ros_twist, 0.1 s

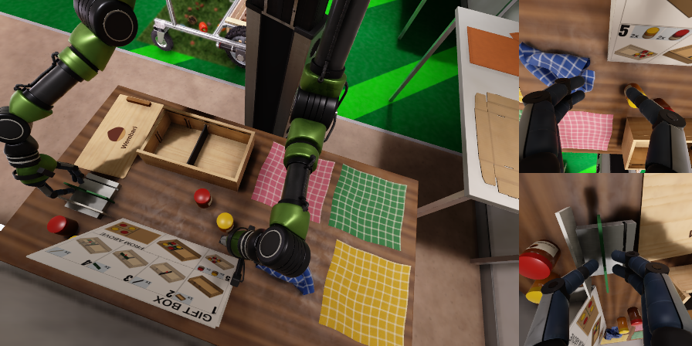R 674 -250 89, -12 15 -98, -95 -29 8, 18, tips 0 -18 145, 12 17 147, -12 17 147. L 529 310 154, 0 0 -100, 26 -97 0, 59, tips 0 39 145, 12 -37 146, -12 -37 146. Base. Camera 590 344 813, -38 -18 -91, -57 82 7

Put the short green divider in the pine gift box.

right_twist: {linear: {x: 0.001, y: 0.002, z: -0.065}, angular: {x: 0.00, y: 0.00, z: 0.00}}
right_gripper: {position: 0.018}
right_thumb: {thumb_x: 0.000, thumb_y: 0.000, thumb_z: 0.000}
right_index: {index_x: 0.000, index_y: 0.000, index_z: 0.000}
right_middle: {middle_x: 0.000, middle_y: 0.000, middle_z: 0.000}
left_twist: {linear: {x: 0.000, y: 0.000, z: 0.000}, angular: {x: 0.00, y: 0.00, z: 0.00}}
left_gripper: {position: 0.060}
left_thumb: {thumb_x: 0.000, thumb_y: 0.000, thumb_z: 0.000}
left_index: {index_x: 0.000, index_y: 0.000, index_z: 0.000}
left_middle: {middle_x: 0.000, middle_y: 0.000, middle_z: 0.000}
cmd_vel: {linear: {x: 0.000, y: 0.000}, angular: {z: 0.00}}
